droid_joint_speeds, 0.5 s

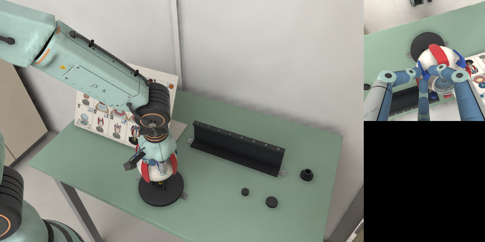R joints 42 6 128 25 42 -106, 288 -201 995, 14 14 -98, 69 70 19, 17, tips 0 -14 144, 16 7 146, -16 7 146. Torso joints 276. Base. Camera -121 -520 1646, 62 36 -70, 45 -89 -6

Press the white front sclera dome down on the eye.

[-0.07, -0.14, -0.10, -0.24, 0.19, 0.19, 0.59, 0.000, -0.042, 0.001, 0.031, 0.021, 0.001, -0.032, 0.021, 0.001, 0.000, 0.000, 0.000, 0.000]
